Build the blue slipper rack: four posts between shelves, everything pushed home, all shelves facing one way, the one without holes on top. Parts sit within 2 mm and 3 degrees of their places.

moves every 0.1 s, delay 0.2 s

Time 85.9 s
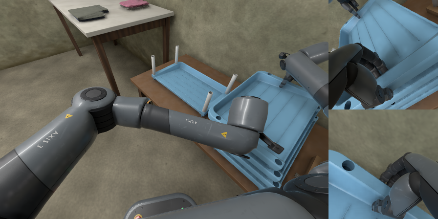C548 R658605392499600500578500562030t516520624i525566625m506567624r487541559e614563289 L570603315500600500423500436030t516474623i526428624m506427624r485428621e459557306 E490550

hold
R500488500r500501499 L500488500
R500475500 L500475500
R498459500 L498462500
R493451500500500499500 L494453499500500499500
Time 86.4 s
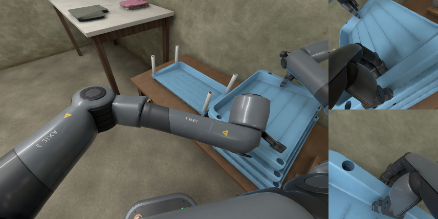C548 R658600392500600500578500562030t516520624i525566625m506567624r486542557e614561289 L570599315500600500423500436030t516474623i526428624m506427624r485428621e459555306 E490550

R483450501 L483453501
R471455502501500499500 L471458502501500499500
R462460503e501487501 L461463504e466486505
R456465503 L456466504
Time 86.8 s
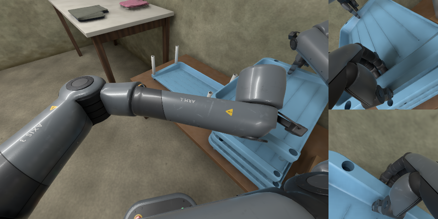C548 R651581393500600500579499562030t516520624i525566625m506567624r486542557e615554290 L563580315501600501423501436030t516474623i526428624m506427624r485428621e453549308 E490550

R454469503 L453469504
R453471503 L452471505499501501500
R453472502500501500500 L451472505t509452473m500516495
R453473501 L451472505
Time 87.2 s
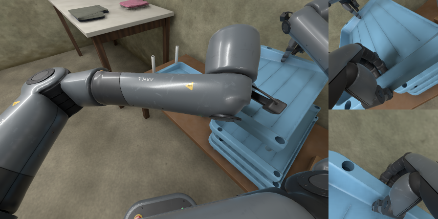C548 R631567394501600501579499562030t516520624i525566625m506567624r486542557e614551293 L543567317501600501423502437030t516474623i526428624m506427624r485428621e436546308 E490550

R453473501 L450472504500501500500
R454472500500501500500 L451472505500502500500
R455471499499502500500 L451472505
R457471498499502500500e483490520 L452471505500502501500
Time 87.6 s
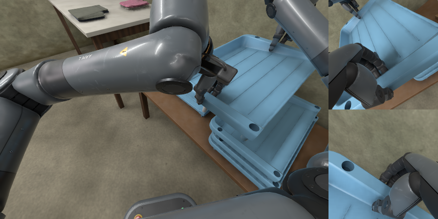C548 R612555395501600501580499560030t516520624i525566625m506567624r486542557e609550300 L522555319502600501421502438030t517474623i526428624m506428624r485428621e419546304 E490550

R459470496500502500500e484488518 L453469505499502500500
R461468494500502500500e486482514 L454467505499503500500e484497490
R464464491500503500500e493463504 L456464504500504500500e478493487
R470462488500504500500e498448495 L460462504500504500500
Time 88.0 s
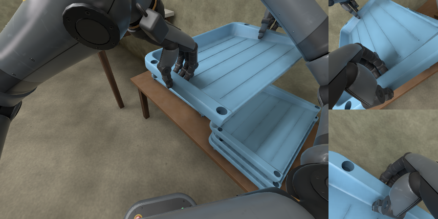C548 R594542393501600500582499557030t516520624i525566625m506567624r486542557e602544308 L502542321501600501419501441030t517474623i526428624m506428624r485428621e407545298 E490550

R479463485500505500500e499447489 L468462503500504500500
R488469486500505501500e498456488 L477468503500504500500
R496482491500503501500e499474491 L489481503500503500500
L497493502
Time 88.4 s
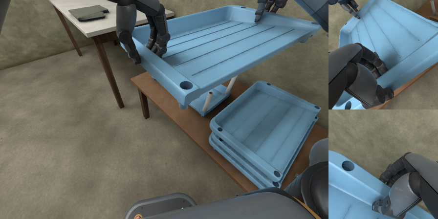C548 R584527388501600501586499551030t516520624i525566625m506567624r486542557e601524305 L487527322501600501415501447030t517474623i526428624m506428624r485429621e401540295 E490550

hold
R500500501
hold
hold
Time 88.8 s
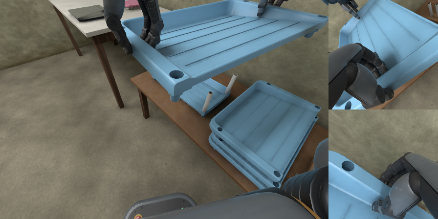C548 R584526387501600500586499550030t516520624i525566625m506567624r486542557e600521304 L486525322501600501415501448030t517474623i526428624m506428624r485429621e401539294 E490550

R500501500 B504500502
B511500507
B520500513
B529501519
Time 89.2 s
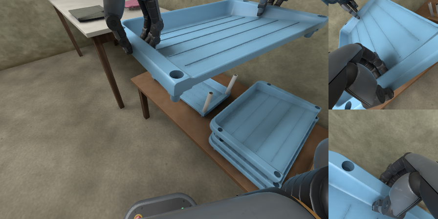C548 R584525387501600501586499550030t516520624i525566625m506567624r486542557e600521304 L486525322501600501415501448030t517474623i526428624m506428624r485429621e401539295 E490550

B536501523
R498501502 B543501527
B549501529
L500500502 B555502534
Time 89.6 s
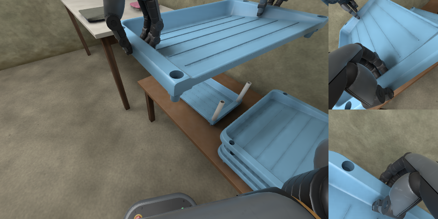C548 R584526387501600500586499550030t516520624i525566625m506567624r486542557e600521304 L486525322501600501415501448030t517474623i526428624m506428624r485429621e401539295 E490550

B560502538
B564502540
B567503542
R499500501500499500500 B569503544
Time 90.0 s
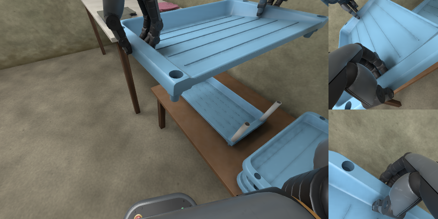C548 R584526387501600500586499551030t516520624i525566625m506567624r486542557e600521304 L486525322501600501415501448030t517474623i526428624m506428624r485429621e401539294 E490550

B571503544
B571503543
B570503544
B569503543
